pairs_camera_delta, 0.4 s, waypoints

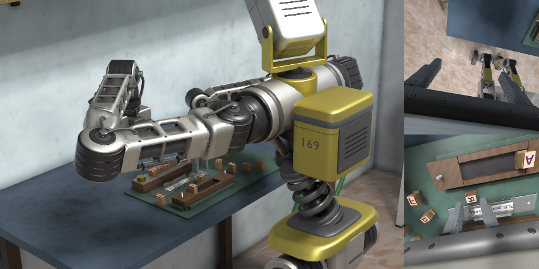R -6 96 2009, 3 93 37, -64 31 -70, 32. L -167 61 1551, 3 93 37, 68 -29 68, 110. Base. Camera 895, -3 -93 -37

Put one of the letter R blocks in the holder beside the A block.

R: position x=+1 y=+28 z=+11 | L: position x=+0 y=+0 z=+0 | base forward=+0 left=+0 turn_left=+0.0
